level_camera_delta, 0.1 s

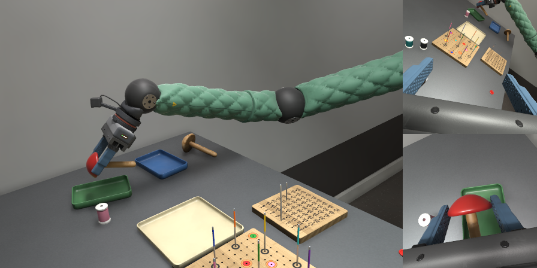R -299 394 819, -64 72 -28, -39 0 92, 63. L 332 248 286, -70 39 60, 55 -24 80, 110. Camera 496, -3 38 93, 100 8 0

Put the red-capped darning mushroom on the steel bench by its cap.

R544498499500499500490 L500500500500500500500
